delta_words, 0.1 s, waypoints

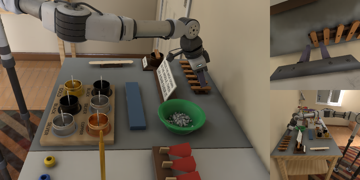R 275 476 759, 41 91 2, -5 0 100, 32. Base. Camera 529, 3 57 82, 100 -5 0

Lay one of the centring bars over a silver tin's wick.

R right 2 down 20 away 2 B500500500
